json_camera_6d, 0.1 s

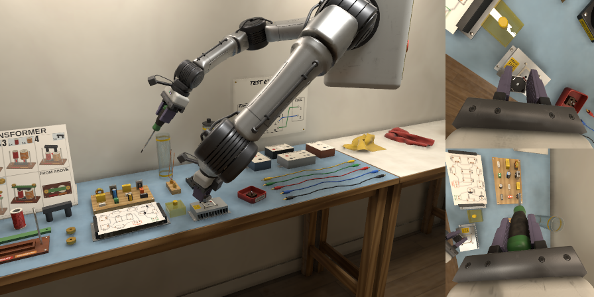R -205 -113 1185, -56 78 29, -47 -58 67, 29. L -68 145 1113, -29 75 59, 55 -37 74, 28. Base. Camera 1398, -2 -95 -32
{"right": {"position": [-0.205, -0.113, 1.185], "rotation": [-0.686, -0.240, -0.687, -0.467, -0.579, 0.668], "gripper": 0.029}, "left": {"position": [-0.068, 0.145, 1.113], "rotation": [-0.780, -0.546, 0.307, 0.554, -0.374, 0.744], "gripper": 0.028}, "base": [0.000, 0.000, 0.000]}

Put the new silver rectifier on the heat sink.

{"right": {"position": [-0.205, -0.114, 1.185], "rotation": [-0.685, -0.240, -0.688, -0.467, -0.580, 0.668], "gripper": 0.000}, "left": {"position": [-0.057, 0.142, 1.127], "rotation": [-0.504, -0.754, 0.422, 0.820, -0.264, 0.508], "gripper": 0.001}, "base": [0.000, 0.000, 0.001]}
